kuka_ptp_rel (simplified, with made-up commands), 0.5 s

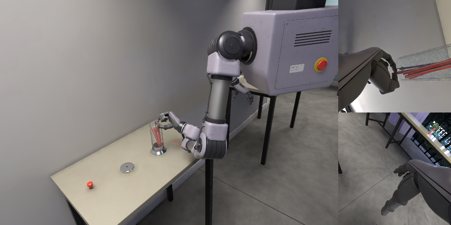R joints 55 -7 25 148 101 -49, 587 -185 134, 6 1 -100, -56 -82 -4, 96, tips 15 -12 123, 26 105 124, 5 106 125, -16 106 122, -40 102 103. L joints -22 14 85 -114 -60 66, 362 457 203, 18 98 -2, -88 16 -44, 0, tips 16 -36 108, 22 -54 109, 5 -44 66, -12 -42 59, -27 -39 53. Torso joints 645. Base. Camera -656 560 763, 88 -16 -45, -21 -97 -8

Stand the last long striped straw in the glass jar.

R: PTP_REL {A1 0.05, A2 0.00, A3 -0.08, A4 0.01, A5 -0.04, A6 0.02}
L: GRIP(4.2)
L: SET_thumb({thumb_x 0.0, thumb_y 3.3, thumb_z -0.1})
L: SET_index({index_x 0.1, index_y -5.1, index_z 0.0})
L: SET_middle({middle_x 0.0, middle_y 0.0, middle_z 5.9})
L: SET_ring({ring_x -0.2, ring_y 0.8, ring_z 4.5})
L: SET_little({little_x 0.0, little_y 1.2, little_z 5.4})
